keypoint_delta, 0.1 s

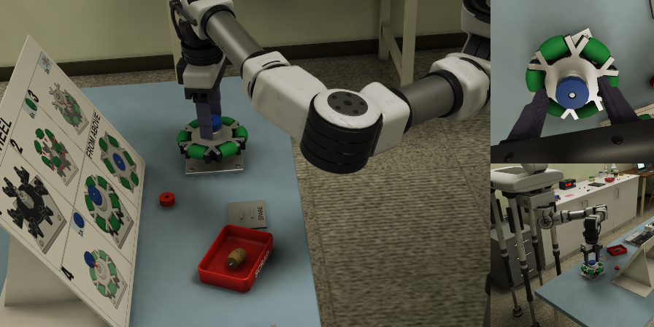R -105 730 1194, 0 100 0, -18 0 -98, 60. Base. Camera 810, -4 57 82, 100 6 0

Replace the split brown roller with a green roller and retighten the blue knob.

R501490500499499500497499500 B500500500
